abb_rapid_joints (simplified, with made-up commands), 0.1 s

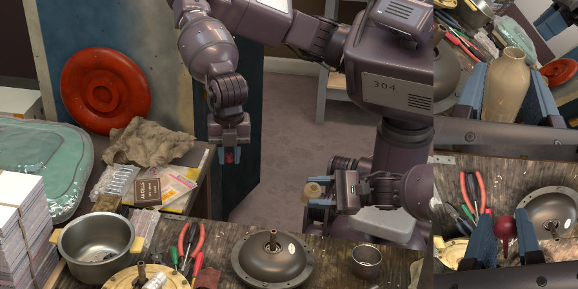R joints -34 128 59 115 108 -71 -160, 591 -306 223, 0 0 -100, -48 88 0, 24. L joints 113 43 -111 124 -48 -55 -14, 563 -106 163, 44 -90 1, -73 -35 59, 41. Torso joints 125. Camera 1664 220 1072, -73 -38 -56, -45 89 -1
T_ROB_R: MoveAbsJ [-33.8,127.9,58.9,115.4,108.3,-71.4,-160.3], v10, fine, tool0;
T_ROB_R: g_MoveTo 23.7;
T_ROB_L: MoveAbsJ [112.6,43.2,-111.0,123.7,-48.2,-54.7,-13.7], v10, fine, tool0;
T_ROB_L: g_MoveTo 41.1;
Set_torso [124.5];

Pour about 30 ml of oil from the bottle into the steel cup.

T_ROB_R: MoveAbsJ [-34.0,128.0,58.8,115.3,108.3,-71.3,-160.3], v10, fine, tool0;
T_ROB_R: g_MoveTo 21.1;
T_ROB_L: MoveAbsJ [108.2,50.3,-110.9,128.5,-51.6,-55.0,-6.8], v300, fine, tool0;
T_ROB_L: g_MoveTo 39.1;
